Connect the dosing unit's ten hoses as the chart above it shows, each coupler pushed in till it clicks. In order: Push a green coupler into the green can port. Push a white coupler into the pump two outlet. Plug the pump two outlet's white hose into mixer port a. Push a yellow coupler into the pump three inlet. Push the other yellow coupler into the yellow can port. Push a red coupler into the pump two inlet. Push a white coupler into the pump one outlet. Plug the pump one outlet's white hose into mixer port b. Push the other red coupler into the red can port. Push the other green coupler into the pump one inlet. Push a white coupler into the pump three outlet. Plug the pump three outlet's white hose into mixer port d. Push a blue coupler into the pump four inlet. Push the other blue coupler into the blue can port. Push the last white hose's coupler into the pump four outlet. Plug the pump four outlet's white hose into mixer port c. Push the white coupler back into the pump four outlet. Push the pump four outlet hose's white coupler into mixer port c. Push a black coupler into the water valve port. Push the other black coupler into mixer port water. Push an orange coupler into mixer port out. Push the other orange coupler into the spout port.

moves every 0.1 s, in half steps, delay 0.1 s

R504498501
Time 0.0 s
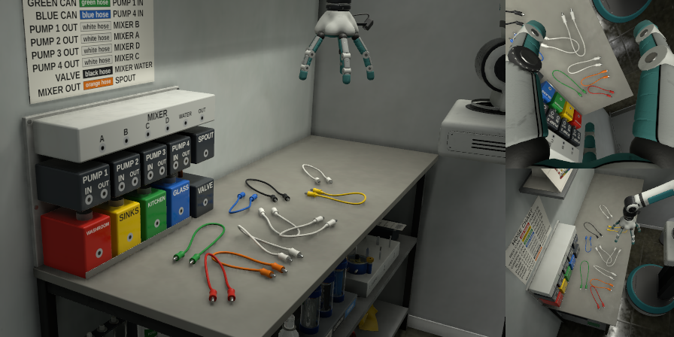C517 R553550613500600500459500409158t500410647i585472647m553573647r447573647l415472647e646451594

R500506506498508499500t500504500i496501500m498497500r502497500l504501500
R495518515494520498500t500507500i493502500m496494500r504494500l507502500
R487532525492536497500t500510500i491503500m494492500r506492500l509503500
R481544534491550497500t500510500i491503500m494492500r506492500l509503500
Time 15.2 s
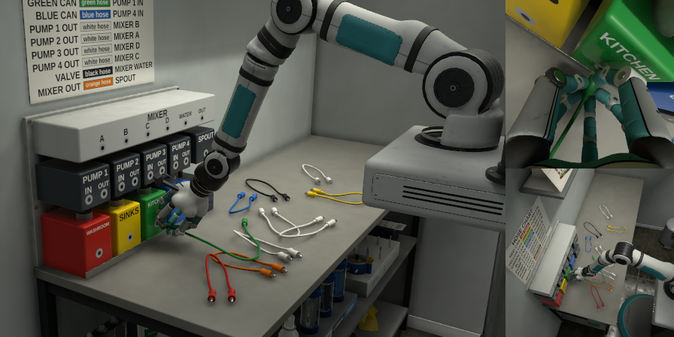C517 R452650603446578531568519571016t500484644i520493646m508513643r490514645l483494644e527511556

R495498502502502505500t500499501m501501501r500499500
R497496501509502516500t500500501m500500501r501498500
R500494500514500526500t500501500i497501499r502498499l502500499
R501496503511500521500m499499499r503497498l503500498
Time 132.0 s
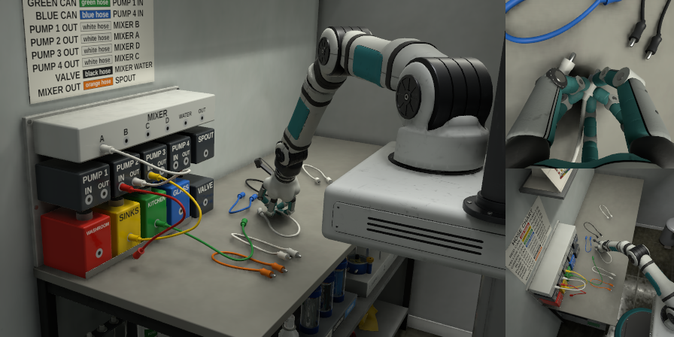C517 R524656660489585552598517494011t500487643i519494646m507510642r492513643l485493643e551532558

R501462496t500512493i473509482m488484487r512482487l521509486
R501480496t500512492m488483486r512482486
Rt500513492i472509481
Rl521509485
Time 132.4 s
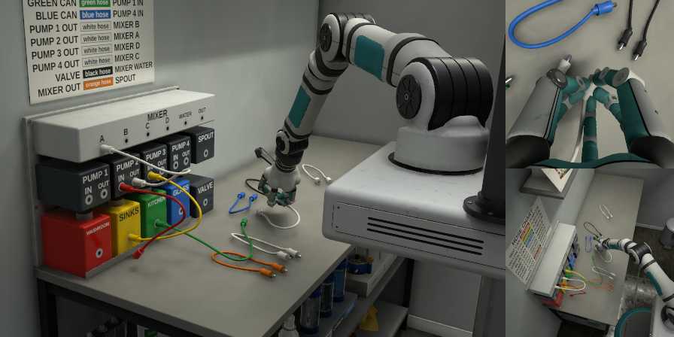C517 R524650659489585552598517494011t500487643i519494646m507510643r492513643l485494643e551525557

R501496498
hold
hold
hold
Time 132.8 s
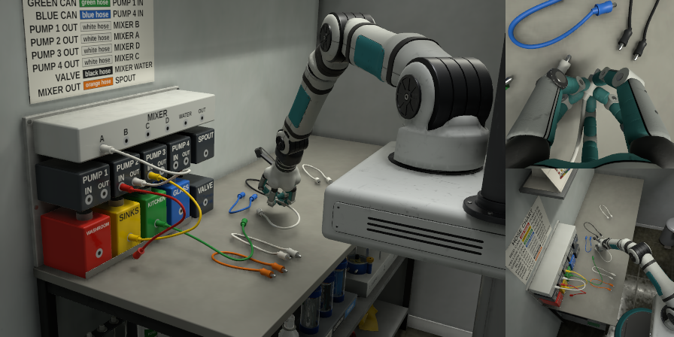C517 R524650659489585552598517494011t500487643i519494646m507510643r492513643l485494643e551525557

hold
hold
hold
hold
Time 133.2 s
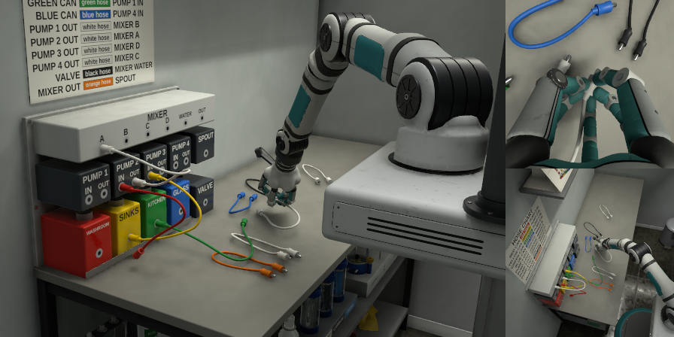C517 R524650659489585552598517494011t500487643i519494646m507510643r492513643l485494643e551525557

hold
hold
hold
hold
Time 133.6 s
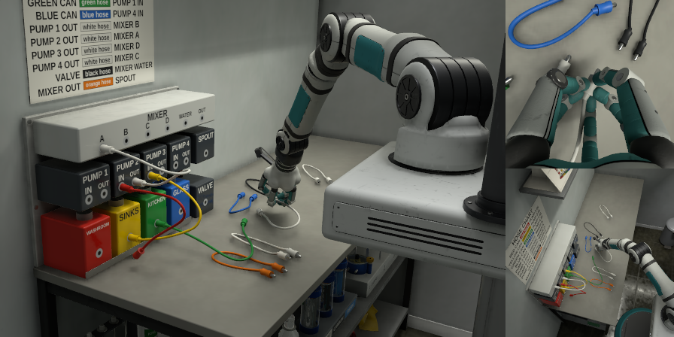C517 R524650660489585552598517494011t500487643i519494646m507510643r492513643l485494643e551525557

hold
R501480498502500501500
R501458498503498503500
R501432496507498505500
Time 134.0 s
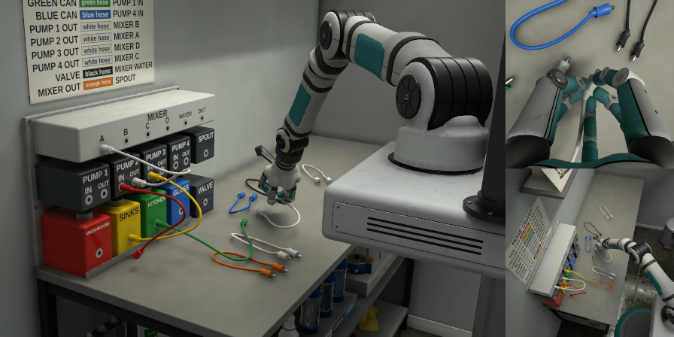C517 R524647660488584553598517494011t500487643i519494647m507510643r492512643l485494643e552524557

R502418494509498505500
R500422494509498505500
R498436493508500503500
R498444493506500502500
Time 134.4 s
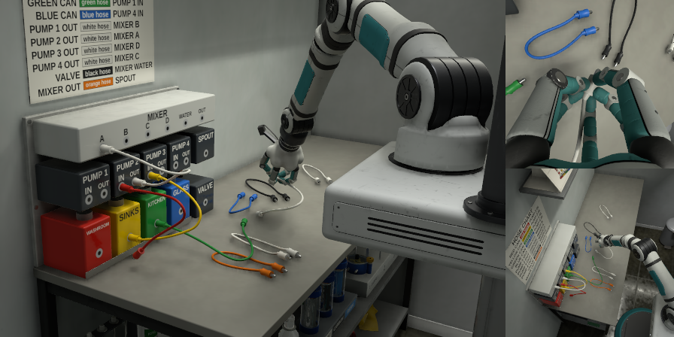C517 R524632659485580558598521497011t500487643i519494647m507510643r492512643l485494643e553510554

R496444492508500503500
R497458490506498502500
R495476490
R493488489
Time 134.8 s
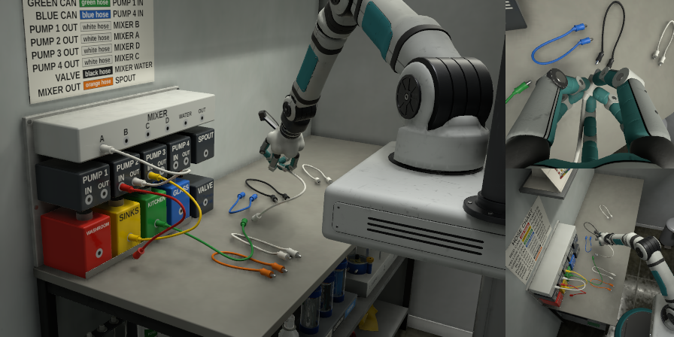C517 R523622658483577561597523498011t500487643i519494647m507510643r492512643l485494643e554502550

R494490487
R494490487500498500500
R494488487
R496490488
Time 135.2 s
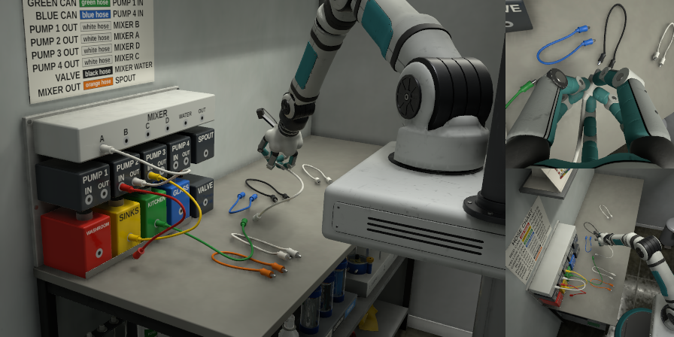C517 R522620656482578561597523499011t500487643i519494647m507510643r492512643l485494643e554499549

hold
hold
hold
hold
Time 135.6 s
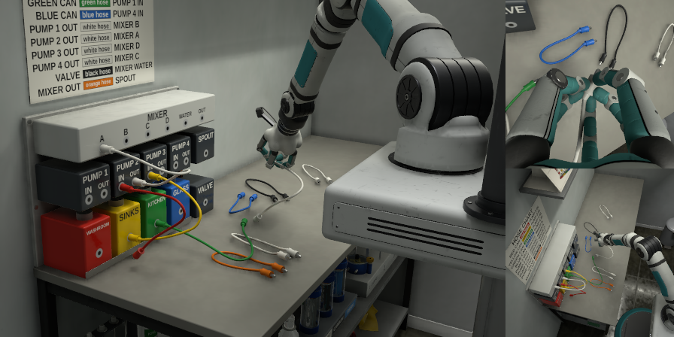C517 R521619655482578560597523500011t500487643i519494647m507510643r492512643l485494643e553498548

hold
hold
hold
hold
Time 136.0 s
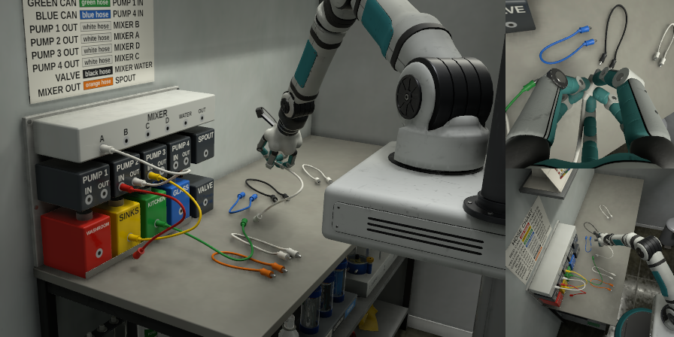C517 R521619655482578560597523500011t500487643i519494647m507510643r492512643l485494643e553498548

hold
hold
R501474496504500501500
R498454487506498502500
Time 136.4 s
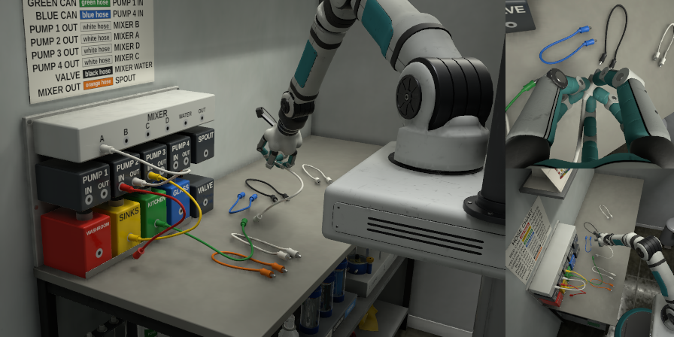C517 R521619655482578561597523500011t500487643i519494647m507510643r492512643l485494643e553498548

R485456454503494503500
R468474418501490503500
R461486396497488501500
R459494385496486501500
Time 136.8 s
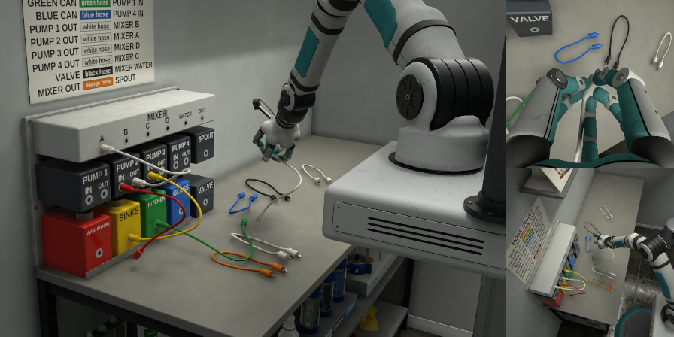C517 R517611643477576561597525505011t500487643i519494647m507510643r492512643l485494643e553489542

R458496382496486501500
R460496381496486501500
R460496381498484499500
R462498382501482498500
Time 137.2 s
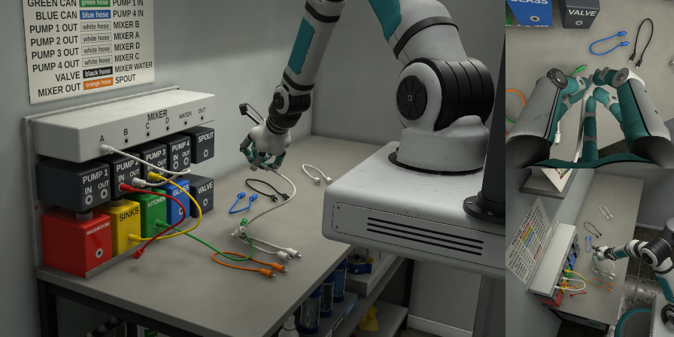C517 R507611618471577557596525515011t500487643i519494647m507510643r492512643l485494643e550478532

R462498382502482494500
R462498382503482491500
R462498382507478488500
R462496382508476484500
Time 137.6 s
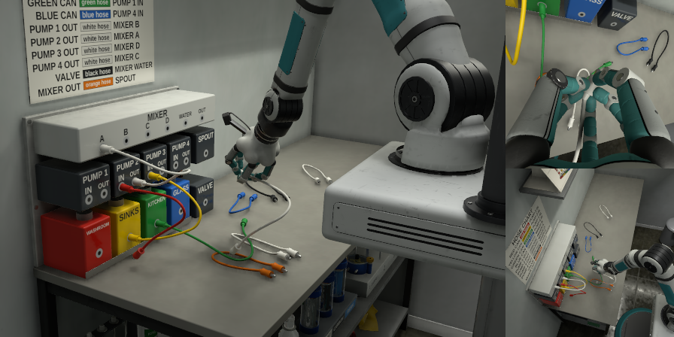C517 R498610592468577555594519529011t500487643i519494647m507510643r492512643l485494643e545472521

R463496384511476481500
R463498384512474479500
R462498384513472475500
R456496386516470474500
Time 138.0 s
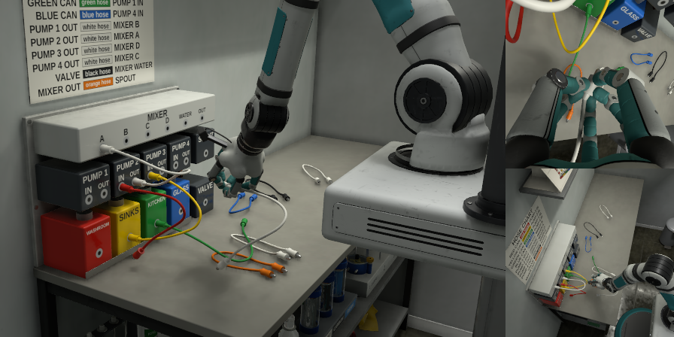C517 R490610566469577555588501548011t500487643i519494647m507510643r492512643l485494643e539467508

R442494398520468475500
R423490414521470478500
R405486440520476486500
R392486463519482494500
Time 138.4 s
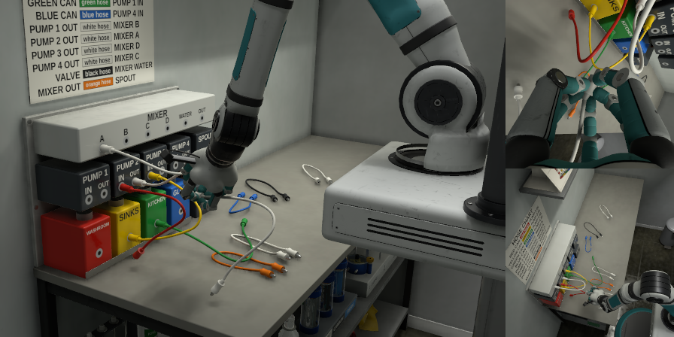C517 R474608545470574560573478564011t500487643i519494647m507510643r492512643l485494643e530467494

R393492489516490497500
R401500509513494500500
R413510528508496501500
R425520543
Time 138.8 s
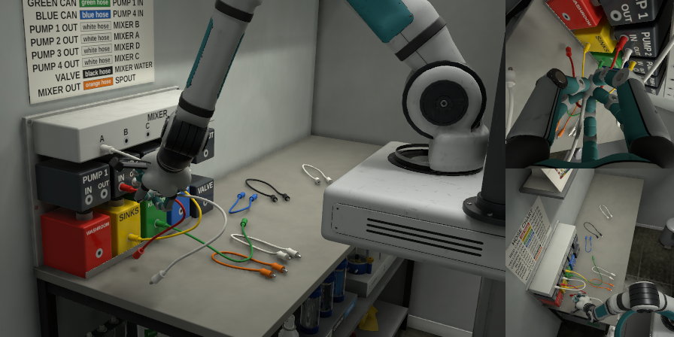C517 R450608544467567566568468566011t500487643i519494647m507510643r492512643l485494643e519474489

R437526551
R444526554
R458522546501498503500
R471516534
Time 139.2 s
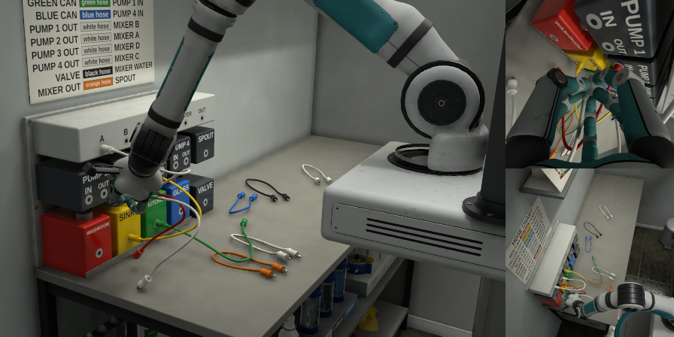C517 R436614555467567567568468566011t500487643i519494647m507510643r492512643l485494643e510485495

R488506517
R500500506
hold
hold
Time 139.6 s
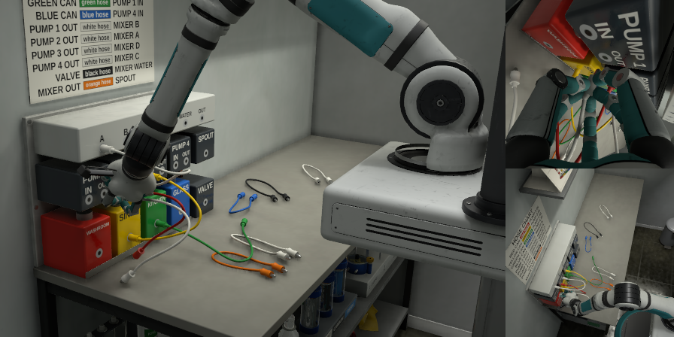C517 R433616558466566567568468566011t500487643i519494647m507510643r492512643l485494643e507489497

hold
hold
R504498501
R505498504
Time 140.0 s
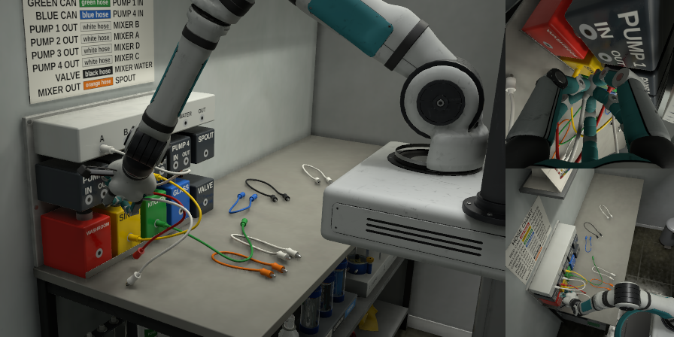C517 R433616558466566567568468566011t500487643i519494647m507510643r492512643l485494643e508489497

hold
hold
hold
Rt500512493i473509482m488484487r512483487l520509487
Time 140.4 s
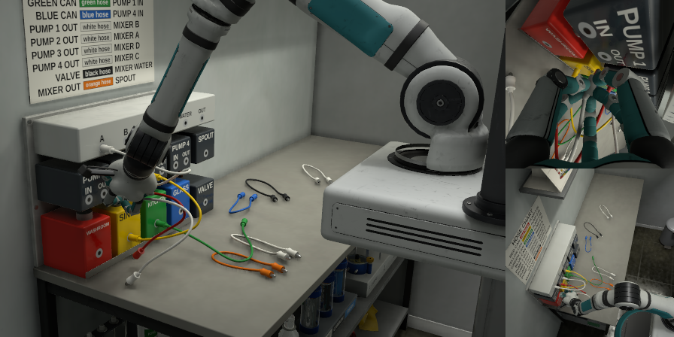C517 R433616558466566567568468566011t500487643i519494647m507510643r492512643l485494643e508489498

R499498502t500508496i479507487m492489492r508488492l515507492
R495498502t500505498i483505491m494493495r506491495l511505495
R492498504t500503499i486505493m496495497r504493497l508505496
R492498505498498499500t500502499i487504493m497496497r504494497l507504496
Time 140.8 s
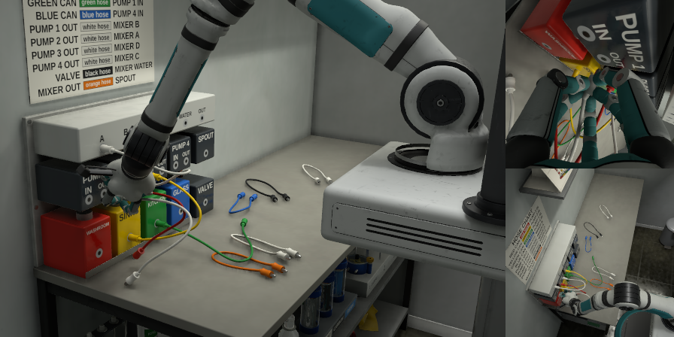C517 R432616559466566567568468566012t500486644i519494647m507510643r491513644l485493645e507489498

R492498505t500501500i489503495m498497499r503496498l505503498
R493498506i490503495m498498499r502496498
R494498504t500501500i491503496m499498500r502497499l504503498
R494498504t500499500i494502497m501500500r501499499l502502499
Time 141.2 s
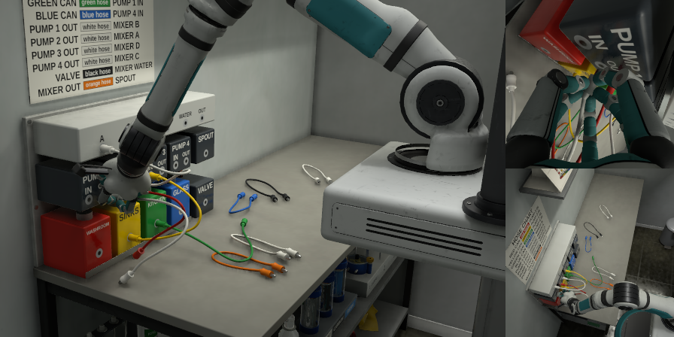C517 R430616560466567566567468567013t500485645i519494647m507511644r490514645l484493645e507490498

R492498505r501499499
R493498506t500499500
R496496505501498504500r501498499
R499496504506492513500
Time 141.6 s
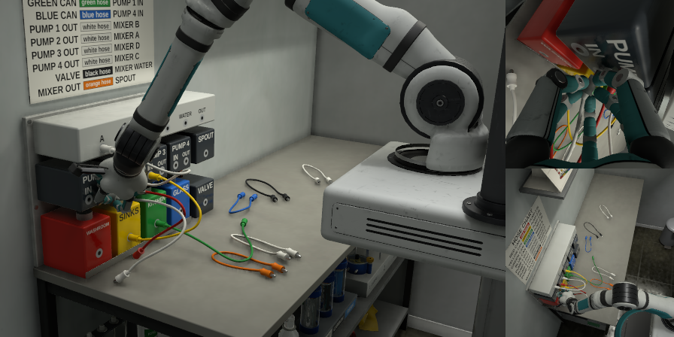C517 R428616561465567566567468567016t500484645i519494646m508511644r489515645l482494646e506491499

R501494503511486521500i494501497m499499500
R499494502510488519500t500501500i494502497r503496498l505501498
Rl506501497
hold
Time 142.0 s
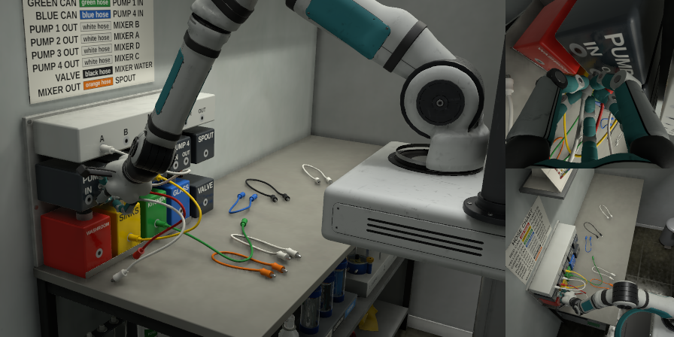C517 R428615561453558567565472570015t500485645i513496644m508510644r488515646l481494646e506492500

R499496504r503497498
hold
R502498501500500500500l505502498
hold
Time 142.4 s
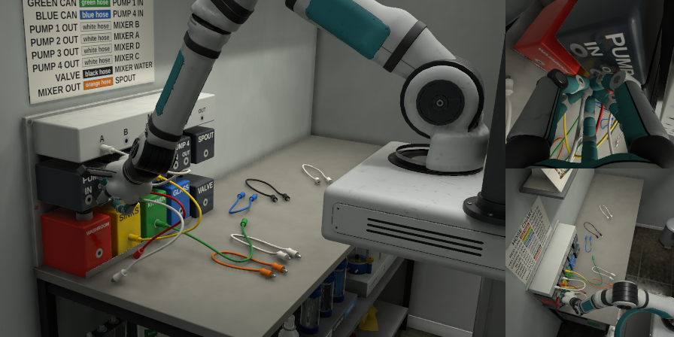C517 R428615561453558567565472570015t500485645i513496644m507510644r489514645l482494646e506492500

hold
hold
hold
hold
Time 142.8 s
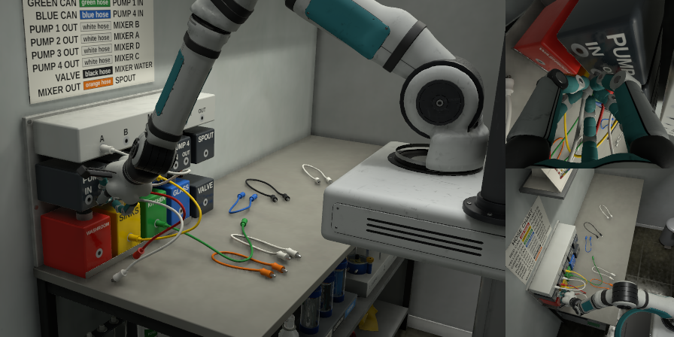C517 R428615560453558567565471570015t500485645i513496644m507510644r489515645l483494646e506492500

R501494504505496508500
R500492506510490519500
R497494508514484526500
R498498506516482527500i499500500m499499499r503496499l505502498
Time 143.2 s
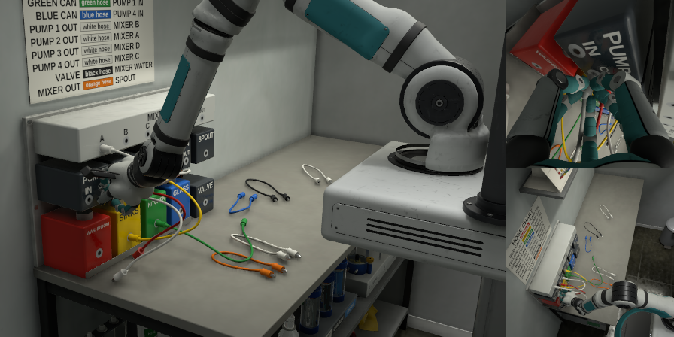C517 R427615561446551567564473572014t500485645i513496644m507510644r490514645l482494646e506492501

R499498504515482529500
R498498506515482529500
R493498506510488521500t500501500m500499500r503496498
R492494505505494510500
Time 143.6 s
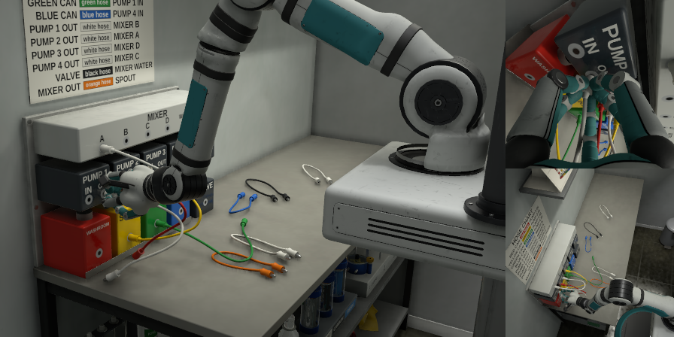C517 R428615561430533563559477577014t500485645i512496644m507510644r490515646l482495646e504499506

hold
Rl506501498
Ri499501500
Rr503495498
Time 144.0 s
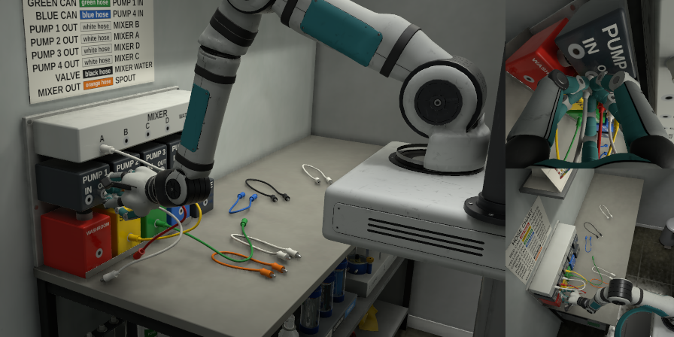C517 R428615561428531563559478578013t500486645i512496644m507510644r490515645l482495646e504500507

hold
hold
hold
hold
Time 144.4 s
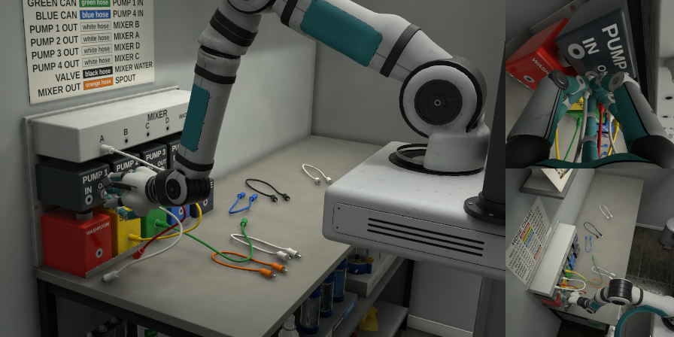C517 R428615561428531563559478578013t500486645i512496644m507510644r490515645l482494646e504500507

hold
hold
hold
hold
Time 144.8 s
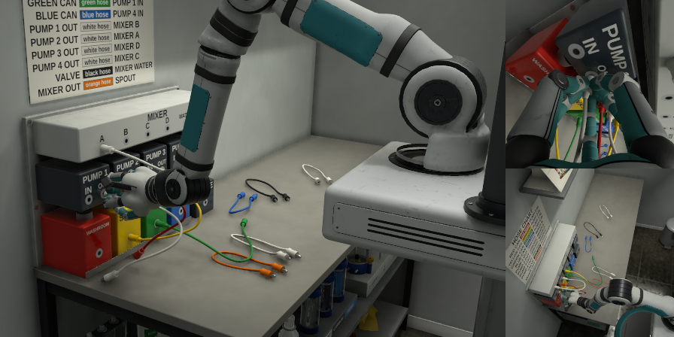C517 R428615561428531563559478578013t500486645i512496644m507510644r490515645l482494646e504500507

hold
hold
hold
hold
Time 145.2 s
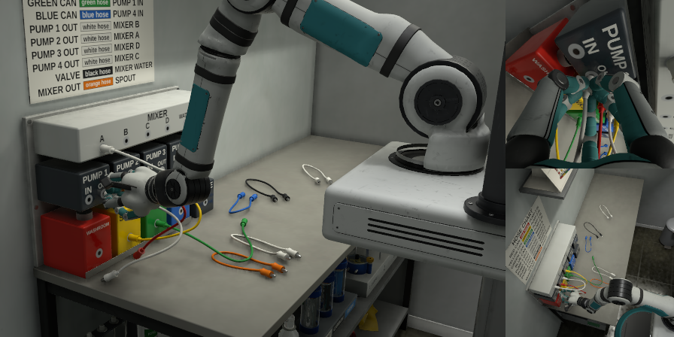C517 R428615561428531563559478578013t500486645i512496644m507510644r490515645l482494646e504500507

hold
hold
hold
R492492505500500500500t500502500i498501499m499497499r504494498l508502497
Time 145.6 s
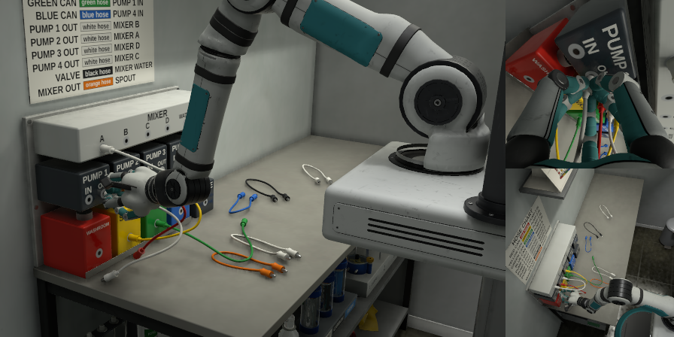C517 R428615561428531563559478578013t500486645i512496644m507510644r490515645l482494646e504500507

R497492503496502492500t500502500
R495492502495504492500t500502499i498501499r504494497l508503497
R492492505i497501499m498497499r504494497l508503497
R488492509t500502499
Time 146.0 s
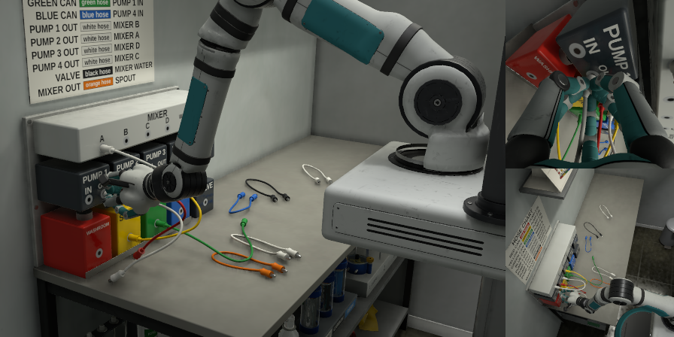C517 R428615560432537563559477577011t500487645i511496644m506509644r491514645l483494646e505498506

R486492510
R483492511
R481490512
R479490511
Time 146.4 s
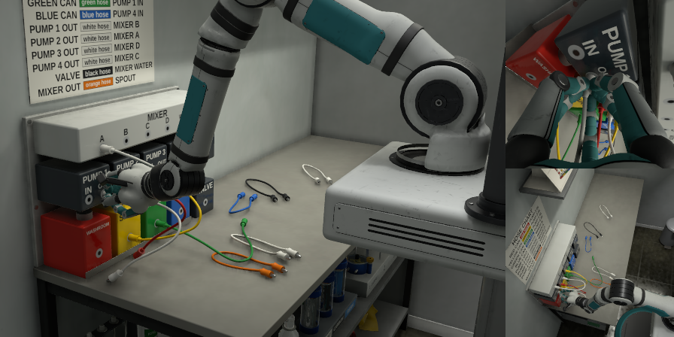C517 R427615561432537563559477577011t500487645i511496644m506509644r491514645l483494646e505498506

R481492510
R481492510r504493497
hold
hold
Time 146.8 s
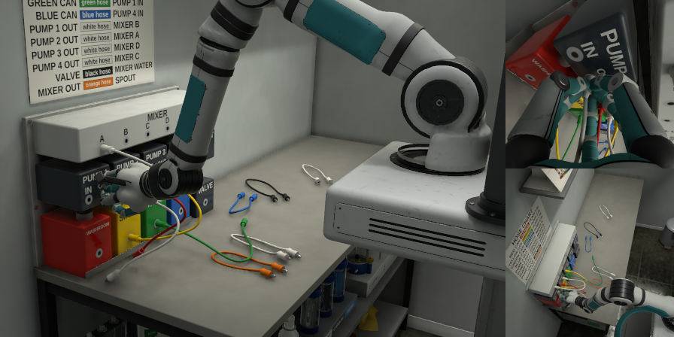C517 R427615561432538563559477577011t500488645i510496644m506509644r491514645l483494646e505498506

R496494505501500503500t500500499i499500499m500499499r503495498l506503497
R506496500t500492501i507498501m505506501r498501500l499501499
R508498501500500500500t500485502i516495502m510513502r493508501l491498500
R506498500t500484502i518495502m511515502r491511501l488497500
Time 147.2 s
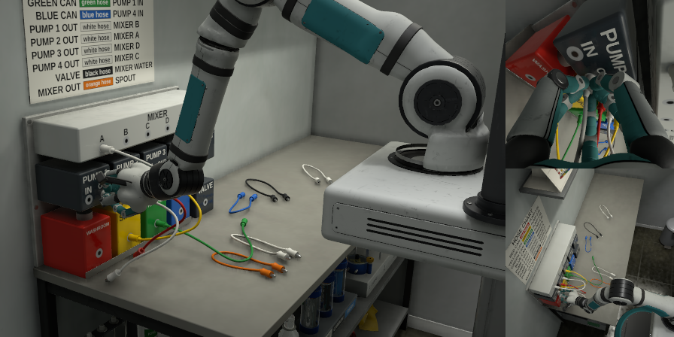C517 R427615561432537563559477577017t500483645i514495644m508512645r490515646l482494646e505497505

Rt500489501i513496502r491511501l488496501
Rr496506500l493498500
Rr498502500l498499500
R504498501
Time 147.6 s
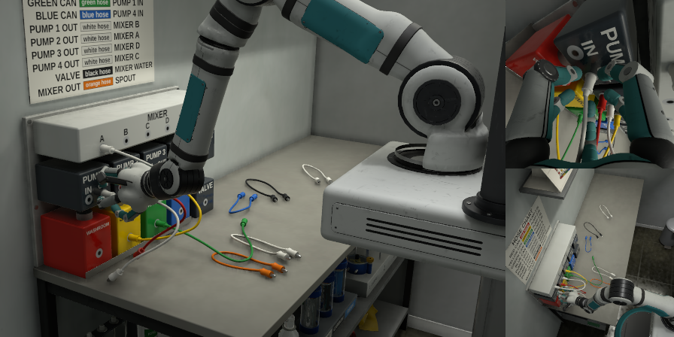C517 R427615561432538563559477577046t500469647i529491647m518525646r482526646l470490646e505497505

hold
hold
R511484481t500496500i504499500m502503500r498502500l496499500
R519468460t500495500i505498500m503504500r497504500l495499500
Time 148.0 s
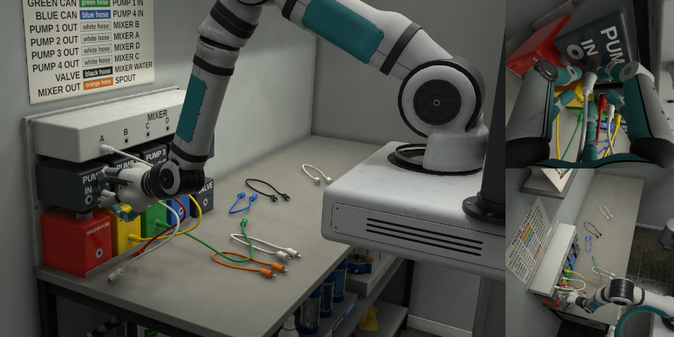C517 R428614560432538563559477577046t500469647i529491647m518525646r481526646l471490646e505497505

R525450439
R527442431498504499500
R517450447490518492500
R507476470481530482500m501501500
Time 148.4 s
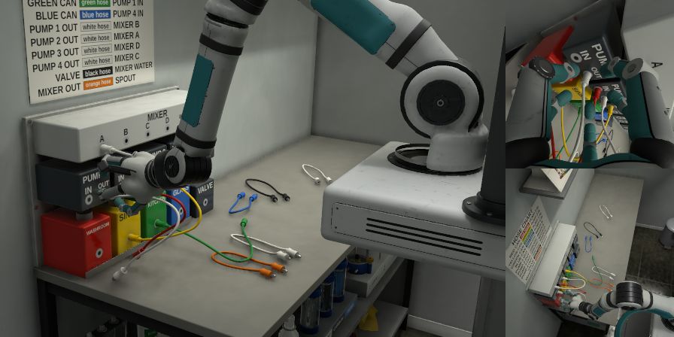C517 R433604547434539564561478576056t500464647i534489647m521529646r479529646l466489646e509486497

R497536484468532478500
R495592490460532477500
R496618492454530481500
R498618493450530486500
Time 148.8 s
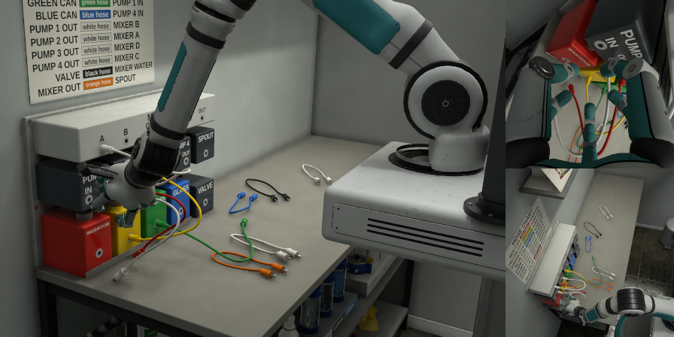C517 R432617544458565564575485564056t500464647i534489647m521529646r479529646l466489646e508485491

R501608496449528494500
R503596499453524500500
R503572499463518503500
R502548501475514504500
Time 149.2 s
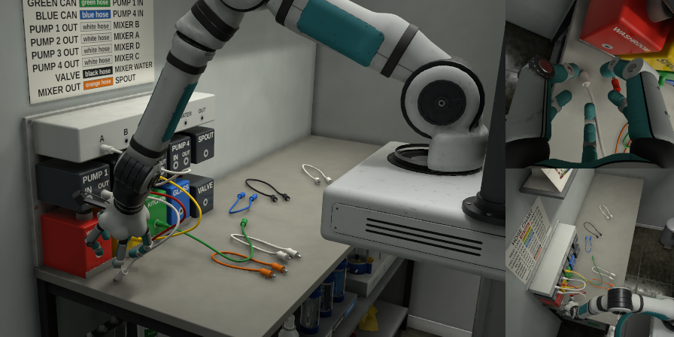C517 R432641542472586544586502550056t500464647i534489647m521529646r479529646l466489646e501499497

R502522501487506502500
R504506499496502501500
R504498501499500502500
hold
